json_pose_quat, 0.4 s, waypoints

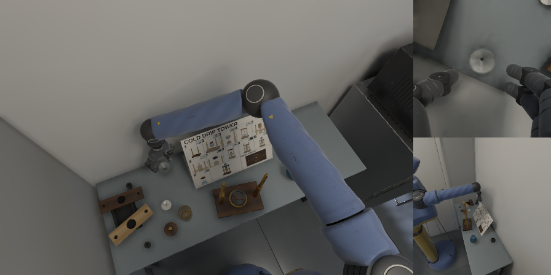R 875 2 114, 4 3 -100, -22 98 2, 72, tips 0 -48 176, 15 47 178, -15 47 178. Base. Camera 322 87 1342, 39 -25 -89, -56 -83 -1
{"arm": {"position": [0.875, 0.002, 0.114], "rotation": [0.022, -0.108, 0.994, 0.014], "gripper": 0.072, "thumb": [0.000, -0.048, 0.176], "index": [0.015, 0.047, 0.178], "middle": [-0.015, 0.047, 0.178]}, "base": [0.000, 0.000, 0.000]}

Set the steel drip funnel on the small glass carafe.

{"arm": {"position": [0.874, 0.003, 0.029], "rotation": [0.026, -0.108, 0.994, 0.015]}}
